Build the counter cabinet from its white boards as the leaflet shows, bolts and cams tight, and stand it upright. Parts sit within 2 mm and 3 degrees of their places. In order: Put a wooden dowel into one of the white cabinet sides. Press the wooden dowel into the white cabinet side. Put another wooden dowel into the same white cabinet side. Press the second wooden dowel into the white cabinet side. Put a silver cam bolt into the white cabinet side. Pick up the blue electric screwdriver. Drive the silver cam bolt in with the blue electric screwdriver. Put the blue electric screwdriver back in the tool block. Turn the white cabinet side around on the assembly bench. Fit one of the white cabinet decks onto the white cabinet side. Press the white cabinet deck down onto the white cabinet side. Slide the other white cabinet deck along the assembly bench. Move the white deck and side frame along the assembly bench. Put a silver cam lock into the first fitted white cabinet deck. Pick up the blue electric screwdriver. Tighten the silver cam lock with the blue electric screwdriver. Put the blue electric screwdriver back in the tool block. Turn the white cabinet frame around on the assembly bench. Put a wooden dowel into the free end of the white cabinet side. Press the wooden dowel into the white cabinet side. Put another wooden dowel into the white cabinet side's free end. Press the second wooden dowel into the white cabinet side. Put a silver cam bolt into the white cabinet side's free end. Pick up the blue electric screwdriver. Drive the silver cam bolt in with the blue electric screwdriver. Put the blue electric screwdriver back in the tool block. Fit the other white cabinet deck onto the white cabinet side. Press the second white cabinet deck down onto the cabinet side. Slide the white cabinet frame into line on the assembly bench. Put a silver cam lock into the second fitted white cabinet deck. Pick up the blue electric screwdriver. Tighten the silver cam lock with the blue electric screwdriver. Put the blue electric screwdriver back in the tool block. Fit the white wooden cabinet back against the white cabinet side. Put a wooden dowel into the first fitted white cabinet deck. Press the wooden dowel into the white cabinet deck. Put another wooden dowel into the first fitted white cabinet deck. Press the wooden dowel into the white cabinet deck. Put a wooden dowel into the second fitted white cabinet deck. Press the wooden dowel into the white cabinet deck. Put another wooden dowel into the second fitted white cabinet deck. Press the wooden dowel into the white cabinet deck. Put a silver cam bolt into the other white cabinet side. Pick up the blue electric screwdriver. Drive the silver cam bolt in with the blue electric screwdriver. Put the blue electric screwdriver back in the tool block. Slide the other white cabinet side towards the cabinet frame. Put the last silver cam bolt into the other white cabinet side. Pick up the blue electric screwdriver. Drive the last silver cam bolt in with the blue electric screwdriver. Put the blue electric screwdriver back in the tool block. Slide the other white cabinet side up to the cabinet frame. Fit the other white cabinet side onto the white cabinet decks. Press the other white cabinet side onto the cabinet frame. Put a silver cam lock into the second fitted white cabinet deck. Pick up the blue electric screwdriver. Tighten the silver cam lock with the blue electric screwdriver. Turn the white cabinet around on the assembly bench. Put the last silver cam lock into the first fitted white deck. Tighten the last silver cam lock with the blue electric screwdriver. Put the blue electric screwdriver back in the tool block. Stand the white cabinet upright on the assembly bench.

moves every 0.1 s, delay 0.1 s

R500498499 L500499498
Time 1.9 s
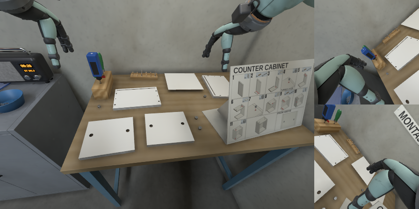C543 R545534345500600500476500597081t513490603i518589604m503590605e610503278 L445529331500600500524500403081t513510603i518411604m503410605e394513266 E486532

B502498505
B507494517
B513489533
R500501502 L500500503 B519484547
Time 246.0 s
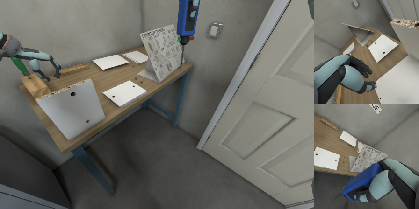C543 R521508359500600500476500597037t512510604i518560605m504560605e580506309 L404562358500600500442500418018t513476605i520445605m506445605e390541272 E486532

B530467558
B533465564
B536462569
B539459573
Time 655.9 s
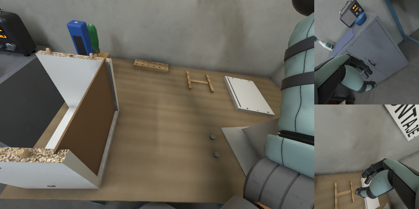C548 R539508384501600499578500562033t513510606i519571608m505541590e561492312 L327574208500600498517499402016t512475605i520446605m505446605e396505173 E470535

Ri495518496
Ri497508498m501499486
Ri498503499m501499494
hold
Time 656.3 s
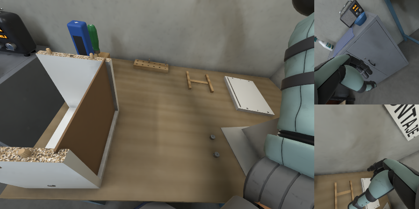C548 R539508384501600499578500562061t513490603i514589604m505537564e561492312 L327574208500600499517499402016t512475605i520446605m505446605e396505173 E470535

hold
R498506503t500509501i499496501
R495516508t500514501i499490501
R491531513t500515501i500489501
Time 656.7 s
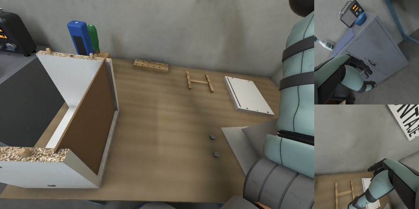C548 R538511386501600499578500562052t513497604i513585605m505537563e560493314 L327574208500600499517499402016t512475605i520446605m505446605e396505173 E470535

R489543516t500512500i500488500
R489549517501499501500t500512500i500487500
R489550517t500514500i500487500
R490549516t500514500i500487500
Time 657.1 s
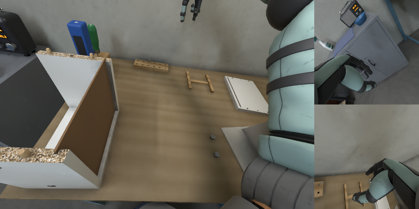C548 R532532393501600499578500563029t513512605i513569605m505537563e559501319 L327574208500600498517498402016t512475605i520446605m505446605e396505173 E470535

R489549515t500510500i500488500
R489550514t500508500i500489500
R490550514t501506498i501490498m500500499
R491550514501499501500t500499500i500499500
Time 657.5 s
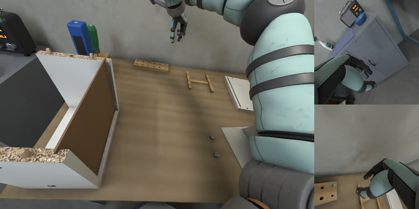C548 R527555400501600499578500563011t513523604i513556605m505537563e555511326 L327574208500600499517499402016t512475605i520446605m505446605e396505173 E470535

R491548513t500501500i500499500
R494541509t501515496i502486496m500500498
R497530505t500500501i500500501m500500501
R499515502t501508498i501493498m499500500
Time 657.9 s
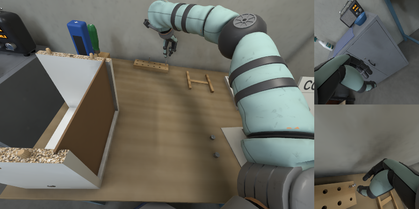C548 R524573404501600500577500563000t513531603i514547603m505537561e551521329 L327574207500600498517498402016t512475605i520446605m505446605e396505173 E470535

Rt499493502i498507502m500500501
R502499499i499504501
hold
hold
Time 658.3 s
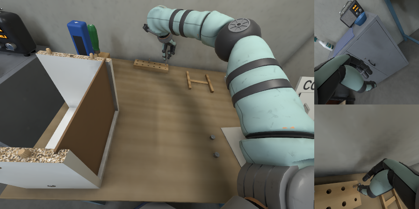C548 R523574405500600500577500563009t512524605i513554605m505537562e551521330 L327574208500600499517499402016t512475605i520446605m505446605e396505173 E470535

Rt500499500
hold
R502497499
hold
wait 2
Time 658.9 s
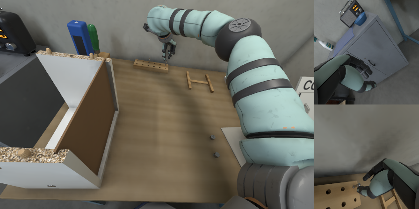C548 R524574405500600500577500563009t512524604i513554605m505537562e551521330 L327574207500600499517499402016t512475605i520446605m505446605e396505173 E470535

R501506498500500501500
R501513498
R502514499500500501500
R501510499
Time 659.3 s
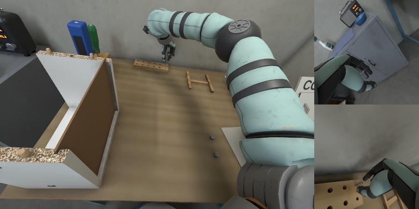C548 R524578405500600500577500563009t512524604i513554605m505537562e552523330 L327574208500600499517499402016t512475605i520446605m505446605e396505173 E470535

R501505499e495503501
Re495501500
hold
hold
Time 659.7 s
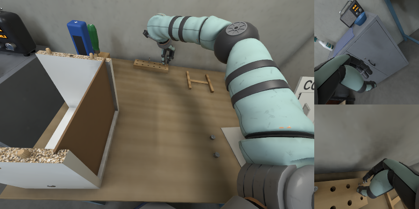C548 R523580405499600500577501563009t512524604i513554605m505537562e551523330 L327574207500600498517499402016t512475605i520446605m505446605e396505173 E470535

Rt500503500i500498500
Rt500505500i500495500
Rt500505500
Rt500505500i500495500
Rt501504499i501496499m500500499
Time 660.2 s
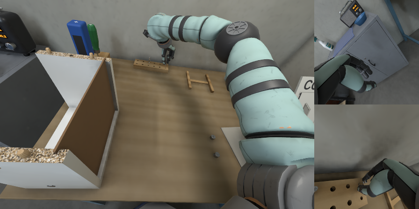C548 R523580405499600500577501563003t513528604i513550605m505537562e551523330 L327574207500600499517499402016t512475605i520446605m505446605e396505173 E470535

Rt500501500i500499500m500500501
Rt500502499i500497499m499500500
Rt500504499i500496499m500500498
hold
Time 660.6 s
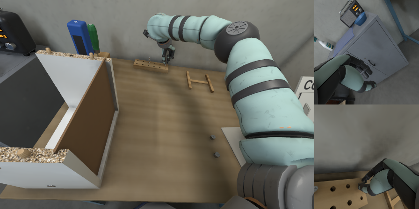C548 R523580405499600500577501563000t513530604i513548605m505537562e551523330 L327574207500600499517499402016t512475605i520446605m505446605e396505173 E470535

Rm500500497
Rm500500497
R502498499
R502497499i501496499m500500497
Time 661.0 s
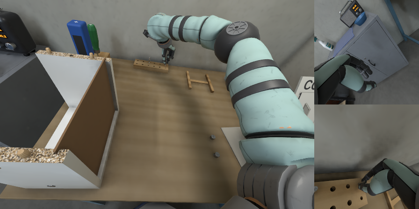C548 R523580405499600500577501563000t513531604i514547605m505537559e551523330 L327574207500600499517499402016t512475605i520446605m505446605e396505173 E470535

R501496499
R501495499
hold
hold
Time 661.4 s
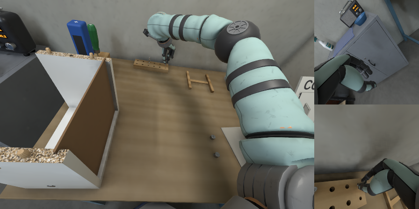C548 R524579404499600500577501563000t513531604i514547605m505537556e551522330 L327574207500600499517499402016t512475605i520446605m505446605e396505173 E470535

hold
R501501499
R501503499
hold
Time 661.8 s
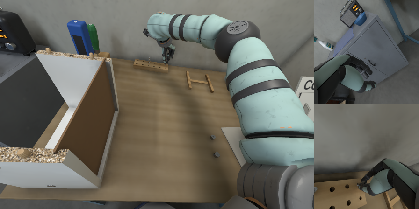C548 R523580405499600500577501563000t513531604i514547605m505537556e551523330 L327574207500600499517499402016t512475605i520446605m505446605e396505173 E470535

hold
hold
L501498500
R502499499 L499498503501500502500
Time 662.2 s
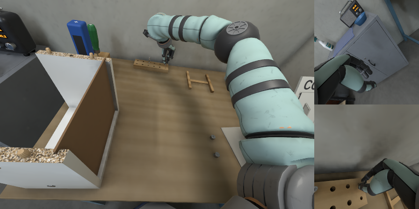C548 R523580405499600500577501563000t513531604i514547605m505537556e551523330 L327574208500600499517499402016t512475605i520446605m505446605e396505173 E470535

L495498507503501505500
L490497513505501509500
L484495519507500513500
L480493524509500516500
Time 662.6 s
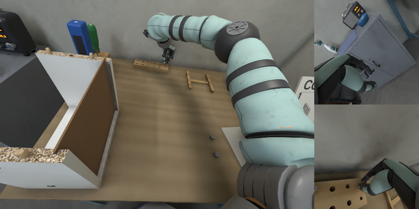C548 R524580405499600500577501563000t513531604i514547605m505537556e551523330 L321573214488599505516507402016t512475605i520446605m505446605e395507172 E470535

Rt501504499 L477490528510498519500e494508499
L473486530511496521500e494509499
L471483531511493522500e492512498
L470480530511490523500e492514498
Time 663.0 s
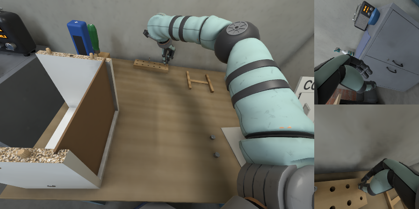C548 R524580405499600500577501563000t513531604i514547605m505537556e551523330 L308568227459589518516527405016t512475605i520446605m505446605e392511171 E470535

L471477527509487522500
Rt501503499i500497499 L473476523507483519500
Rm500500501 L477478518505480516500
L483482513503478511500e489517503
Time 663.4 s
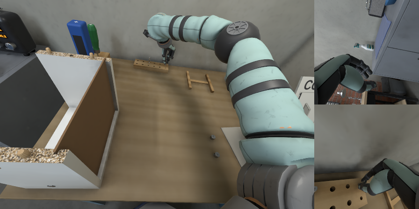C548 R524580404499600500577501563000t513531604i514547605m505537556e551523330 L295559237432572513528543414016t512475605i520446605m505446605e389517171 E470535

L490488509499478506500e489518505
L499495506495479499500e488519507
Rt501504499 L507503503494479492500
Ri501496499m500500499 L510514496499475483500
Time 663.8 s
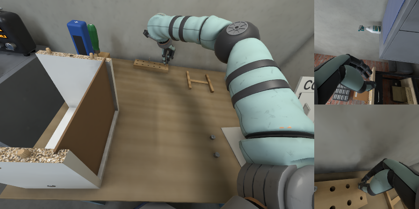C548 R524580405499600500577501563000t513531604i514547605m505537557e551523330 L293557240433573488555538426016t512475605i520446605m505446605e385523173 E470535

L507525489510470476500e487519516
L505527488517467476500e489514518
L506521493518466480500e490510521
Rt500502500i500497499m500500501 L509515497515467483500e491507523
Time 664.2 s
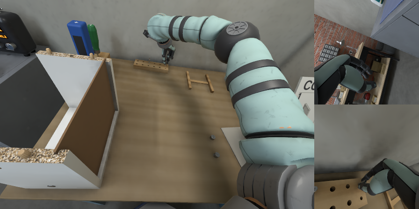C548 R524580405499600500577501563000t514531604i514547605m505537556e552523330 L297569235470594482592523468016t512475605i520446605m505446605e381529179 E470535

Rt500501500i500498499 L511508500512470486500e493501524
Rm500500502 L512501502510472489500e495498523
Ri500499500m500500502 L512495503508474491500e496497523
Rt500501500m500500502 L511490502506477493500e498494521
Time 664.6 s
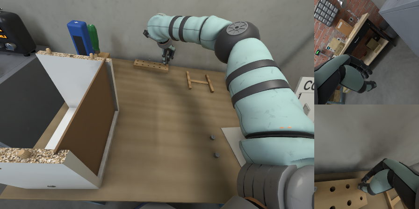C548 R524580404499600500577501563000t514531605i514547605m505537558e551523330 L302572237494599490599507512016t512475605i520446605m505446605e379528187 E470535

Ri500499500m500500502 L510487501504479496500e499493519
L510485501503482498500e499491518
L508484500502485499500e501491515
Rm500500501 L507485499501488499500e501492514
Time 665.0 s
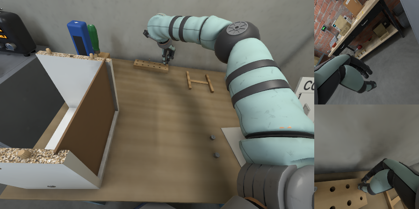C548 R524580404499600500577501563000t513530605i514547606m505537560e551523330 L306566237501600495592501539016t512475605i520446605m505446605e379524193 E470535

L505488499501491500500e501493511
Rt499501499 L504491499501494500500e500495509
L503494499500497500500e500498507
Le499501506
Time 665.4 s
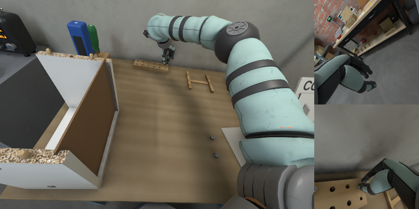C548 R524580404499600500577501563000t513530604i514547606m505537561e551523330 L307563237502600496588500548016t512475605i520446605m505446605e380522195 E470535

hold
hold
hold
Rt501501500
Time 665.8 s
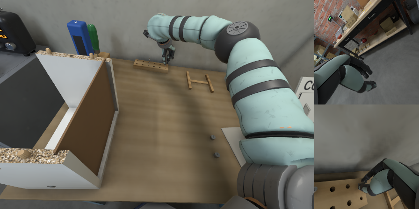C548 R524580404499600500577501563000t513530604i514547606m505537561e552523330 L307563237501600496588501548016t512475605i520446605m505446605e380522195 E470535

L502497499
hold
Rt500501500 L502497499
hold
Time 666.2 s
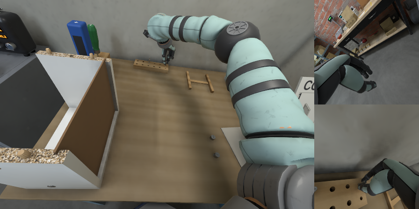C548 R524580404499600500577501563000t513530604i514547606m505537561e552523330 L307563237501600496588501548016t512475605i520446605m505446605e380522195 E470535

hold
hold
Ri500499500
Rt500499500i500501500
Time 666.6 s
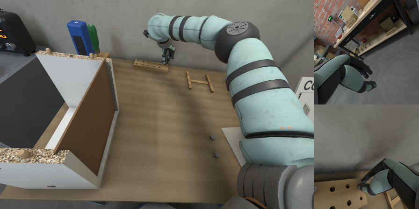C548 R524580404499600500577501563000t513530605i514547606m505537561e552523330 L307563237501600496588501548016t512475605i520446605m505446605e380522195 E470535

hold
Rt500498500i500502500
Rt500497500i500503500
Rt500495500i499506500
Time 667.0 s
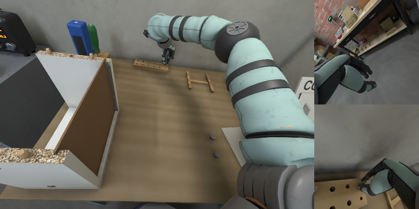C548 R524580404499600500577501563002t513528605i514549606m505537561e552523330 L307563237501600496588501548016t512475605i520446605m505446605e380522195 E470535

Ri499506500m500500501
hold
Rm500500501
hold
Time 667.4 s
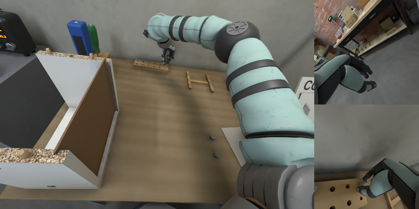C548 R524580404499600500577501563009t513524605i513554606m505537562e552523330 L307563237501600496588501548016t512475605i520446605m505446605e380522195 E470535

Rm500500501
hold
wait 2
R501495499 L505493502500504500500
R501490499 L511486505500509500500
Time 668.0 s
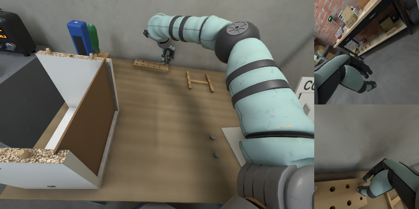C548 R524580404499600500577501563009t513524605i513555606m505537563e551522330 L307562237502600496588501547016t512475605i520446605m505446605e380521194 E470535

R502484499 L520479511501513500500
R502479499 L529473517501516500500
R502472497502501495500 L534470521500517500500
R501463494506503488500 L535470523500516499500
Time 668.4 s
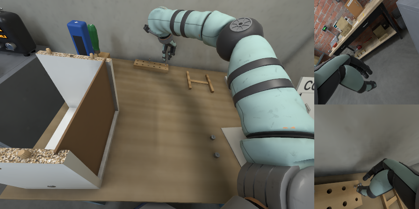C548 R524573405500600500577500563009t513524605i513555606m505537563e551519329 L317553243500600497596501528016t512475605i520446605m505446605e381519188 E470535

R499455487509503482500 L535472523501515499500
R498451479509502478500 L535472523501515499500
R497451470506498478500e486470485 L536472523500514499500
R496455463502495480500e493468482 L537472523500514499500
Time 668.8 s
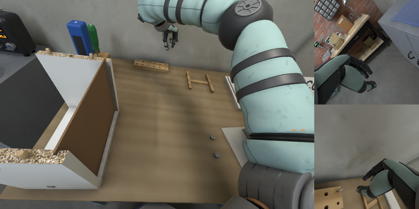C548 R524553398527596512575471560009t513524605i513555606m505537563e546507323 L332541254500600497600500505016t512475605i520446605m505446605e382517188 E470535

R495459458498491484500 L537472523501514499500
R493463456495488488500 L536473523501513500500
R490466454492485491500 L536473523500513500500
R487467453490482494500 L536473524500514499500
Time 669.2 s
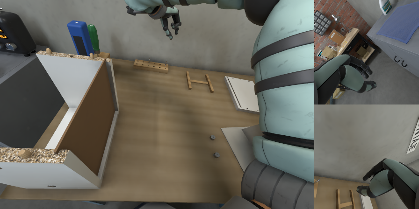C548 R521536381545588515557458571009t513524605i513555606m505537563e551493314 L347530264499600498599500485016t512475605i520446605m505446605e383512193 E470535

R485469453488480498500 L537473524501514499500
R484470453487478500500 L537474523501513500500e507484518
R482471454487477502500 L537474523500513500500
R481472456487476505500 L537473524500514499500
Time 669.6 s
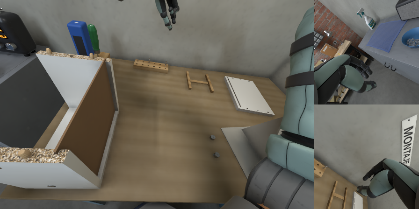C548 R513523360543589515529470591009t513524605i513555606m505537563e560485306 L363519275499600498594500465016t512475605i520446605m505446605e386506200 E470535

R480474459488475506500 L536474524501514499500
R479475461488475507500 L537475523501514500500
R478475462488475508500e508506506 L537476523501514500500
R477476463489475509500e504509510 L536475523501515500500
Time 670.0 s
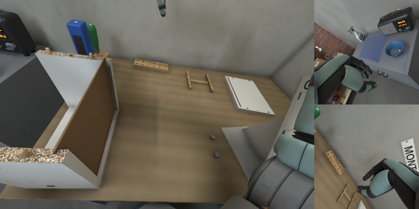C548 R503512343530595513495488599009t513524605i513555606m505537563e566485304 L378508285500600498584499445016t512475605i520446605m505446605e390499209 E470535

R477477465490475509500 L537476524501515500500
R475477466490475510500 L537477524501515500500
R472476465490475511500 L538478524501517499500
R470476465491475511500 L537480524501519499500
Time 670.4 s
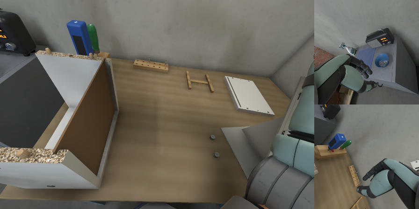C548 R492502328513599507460498592009t513524605i513555606m505537563e565486305 L394499296500600499569500428016t512475605i520446605m505446605e397494219 E470535

R472480470493480509500 L530487519501518500500
R476485476495487506500 L520496512501515500500
R484491484498493504500 L510500505501509500500
R493496492
